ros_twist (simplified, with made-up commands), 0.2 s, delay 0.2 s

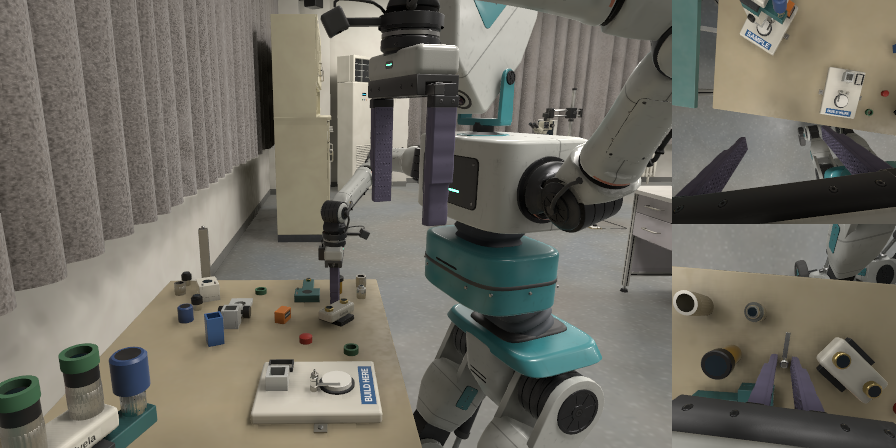R 261 -382 754, 0 0 -100, 36 93 0, 23. L 400 331 1180, 0 0 -100, 0 -100 0, 128. Base. Camera 641 820 1284, -30 -93 -24, -95 30 0

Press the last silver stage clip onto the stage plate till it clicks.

right_twist: {linear: {x: 0.000, y: 0.000, z: 0.015}, angular: {x: 0.00, y: 0.00, z: 0.00}}
right_gripper: {position: 0.000}
left_twist: {linear: {x: 0.000, y: 0.000, z: 0.000}, angular: {x: 0.00, y: 0.00, z: 0.00}}
left_gripper: {position: 0.128}
cmd_vel: {linear: {x: 0.000, y: 0.000}, angular: {z: 0.00}}
